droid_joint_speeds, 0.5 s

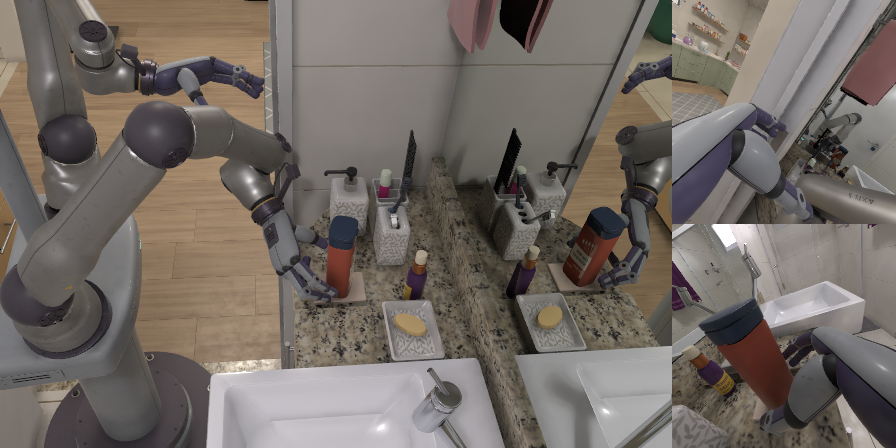R joints -26 41 105 96 -82 24, 521 -214 47, 78 -26 -57, -32 -95 0, 85, tips 17 1 137, 27 102 138, 5 102 138, -11 30 88. L joints -59 -3 133 79 -57 0, 379 42 263, 69 -63 -36, -71 -69 -14, 106, tips 17 12 136, 28 -115 137, 6 -116 138, -18 -116 134. Camera 353 -892 883, 17 68 -71, 98 -20 5

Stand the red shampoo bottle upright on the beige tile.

[-0.09, -0.33, 0.65, -0.29, 0.22, 0.19, 0.20, 0.000, 0.000, 0.000, 0.000, 0.000, 0.000, 0.000, 0.000, 0.000, 0.000, 0.000, 0.000, 0.00, 0.00, 0.00, 0.00, 0.00, 0.00, 0.00, 0.000, 0.000, 0.000, 0.000, 0.000, 0.000, 0.000, 0.000, 0.000, 0.000, 0.000, 0.000]
